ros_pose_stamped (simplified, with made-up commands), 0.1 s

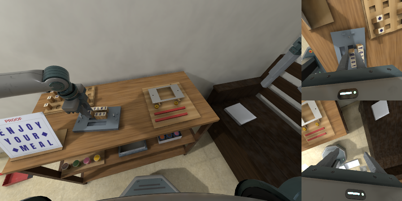R 388 -473 325, 0 0 -100, -30 -96 0, 102. L 498 303 72, 12 1 -99, 99 0 12, 23. Base. Camera 131 -6 582, 65 -4 -76, -6 -100 0
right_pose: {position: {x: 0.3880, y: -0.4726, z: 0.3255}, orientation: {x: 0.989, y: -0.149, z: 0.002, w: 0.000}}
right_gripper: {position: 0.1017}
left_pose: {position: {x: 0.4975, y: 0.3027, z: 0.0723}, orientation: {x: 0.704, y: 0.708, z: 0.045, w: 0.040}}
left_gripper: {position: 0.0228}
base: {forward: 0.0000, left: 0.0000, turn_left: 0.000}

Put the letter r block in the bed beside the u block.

left_pose: {position: {x: 0.4972, y: 0.2999, z: 0.0686}, orientation: {x: 0.704, y: 0.708, z: 0.045, w: 0.040}}
left_gripper: {position: 0.0129}
